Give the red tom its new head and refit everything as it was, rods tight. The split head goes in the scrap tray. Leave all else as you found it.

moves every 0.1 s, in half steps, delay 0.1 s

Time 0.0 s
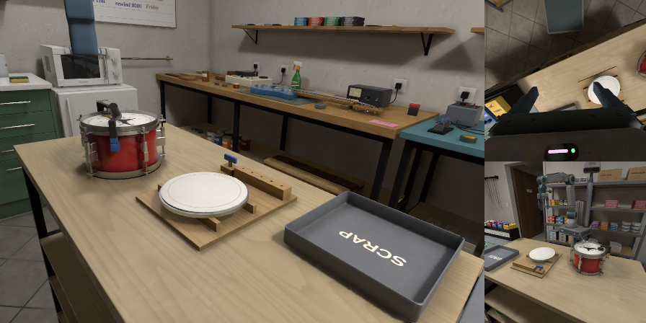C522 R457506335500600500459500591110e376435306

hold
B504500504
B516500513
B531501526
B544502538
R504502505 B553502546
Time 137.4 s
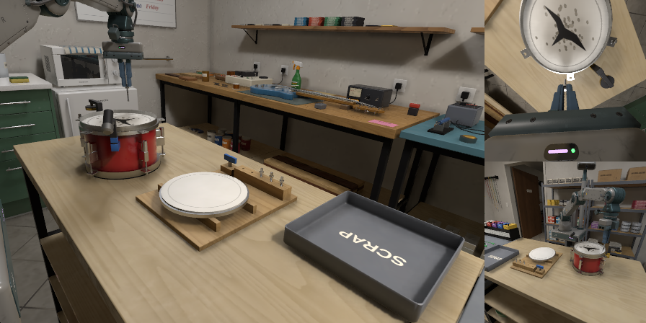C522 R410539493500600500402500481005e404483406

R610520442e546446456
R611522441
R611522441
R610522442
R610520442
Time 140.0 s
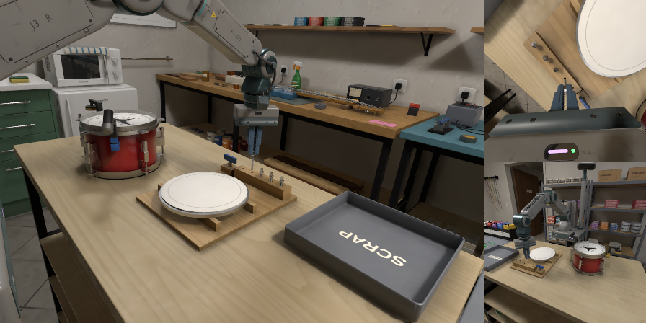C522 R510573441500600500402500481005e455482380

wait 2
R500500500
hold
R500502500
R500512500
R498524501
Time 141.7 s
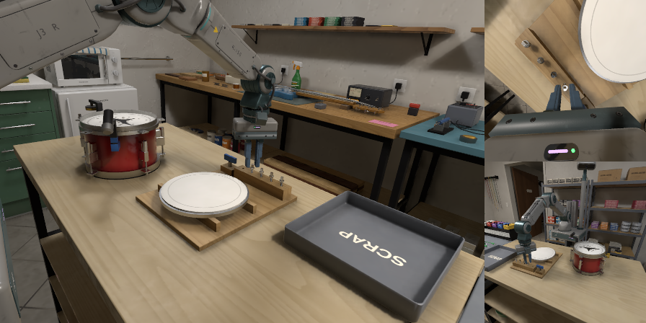C522 R510581440500600500402500482016e456486382

R500488500
R500466500
R500442500
R500422500
R494412501500498500500
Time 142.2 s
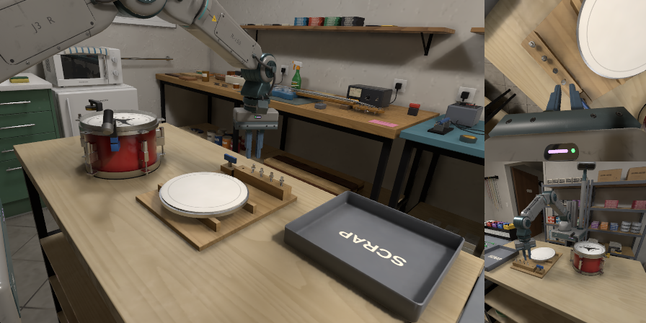C522 R510572441500600500402500481016e455482381

R481412502500496500500
R451430510500486500500
R410462520500474500500
R383486529500466500500e439448502
R374496528498464501500
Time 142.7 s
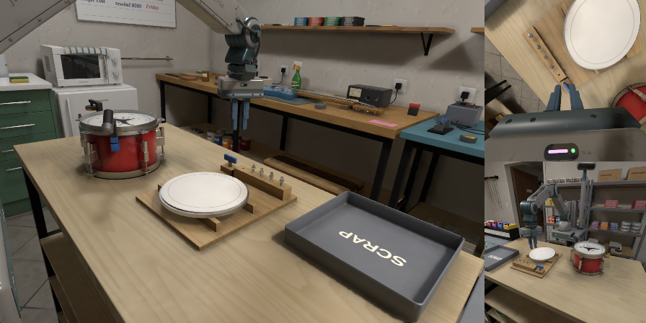C522 R496555443500600500405500468016e447470377

R374498528498464501500
R373498527500464500500
R372498529501464502500
R374498528500464500500
R376500527498464501500
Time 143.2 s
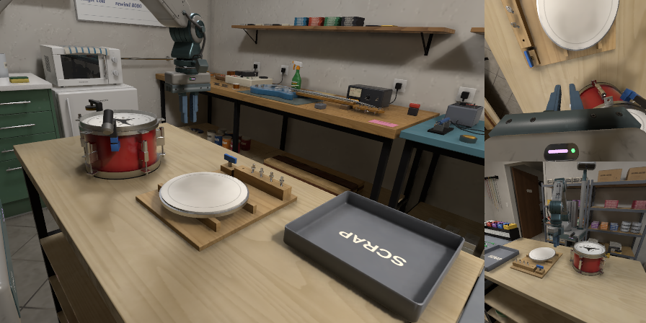C522 R461555451500600500422500438016e432460377

R373498526500464500500
R374498528500464500500
R372498529501464502500
R372500529499464503500
R371500527498462501500
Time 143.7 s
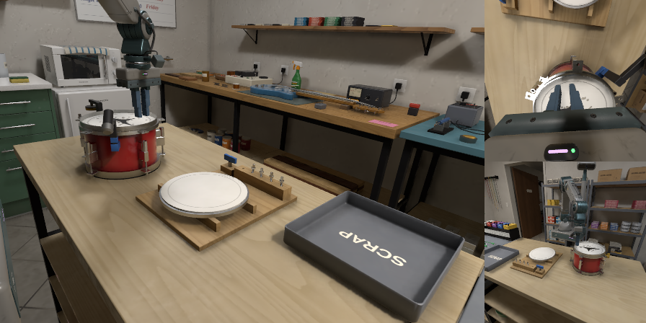C522 R427555458500600500447500415016e419456380

R371498527500462500500
R371498527500464500500
R380498528501466502500
R392500524501470502500
R412498519500474500500
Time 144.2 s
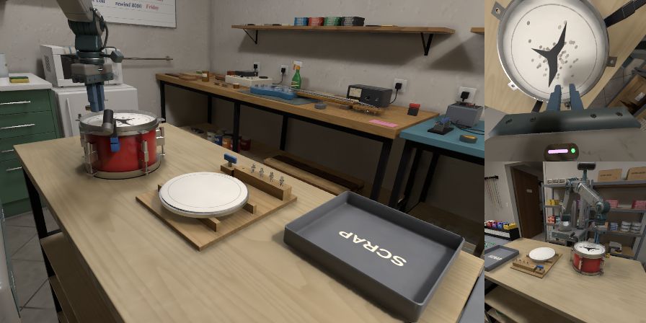C522 R393554466500600500478500402016e408459386

R432498514500480500500
R453500509501488502500
R482500504
R498500501500498500500
hold
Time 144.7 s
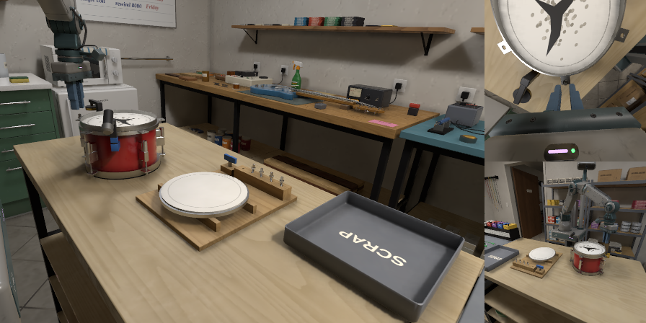C522 R380554468500600500491500400016e402462390

hold
R501512497500502500500
R501524497
R501528497500502500500
R502522499
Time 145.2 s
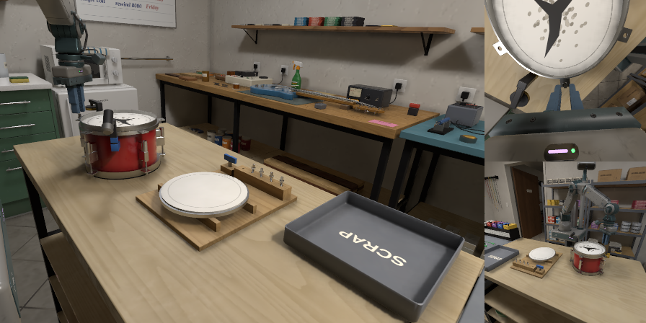C522 R380558468500600499490499400016e402462391

R502512499
hold
hold
hold
R500498500500500500484
hold
